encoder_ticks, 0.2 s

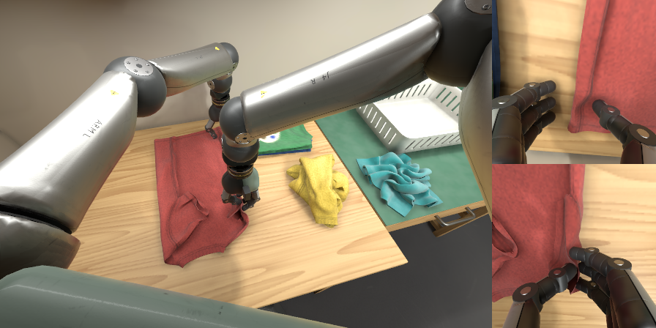R joints 113 -5 -118 104 -54 16 -100, 410 80 60, -2 2 -100, 48 -88 -3, 0, tips 0 -6 142, 23 3 145, 0 12 147, -23 5 144. L joints 92 8 -119 38 -73 20 61, 706 205 20, 3 5 -100, -48 88 3, 47, tips 0 33 145, 23 -32 147, 0 -32 147, -23 -32 147. Torso joints 660. Base. Head 10 52. Camera 130 14 600, 60 11 -79, 17 -99 0
3329,1989,705,3226,1430,2227,906,0,0,-6,142,23,3,145,0,12,147,-23,5,144,3091,2143,697,2475,1219,2274,2741,47,0,33,145,23,-32,147,0,-32,147,-23,-32,147,660,0,0,2048,2161,2639

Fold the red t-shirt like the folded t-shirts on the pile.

3329,1989,704,3225,1430,2228,905,0,0,0,139,23,4,144,0,3,144,-23,4,144,3086,2138,693,2464,1223,2279,2735,47,0,33,145,23,-32,147,0,-31,147,-23,-32,147,660,0,0,2048,2160,2639
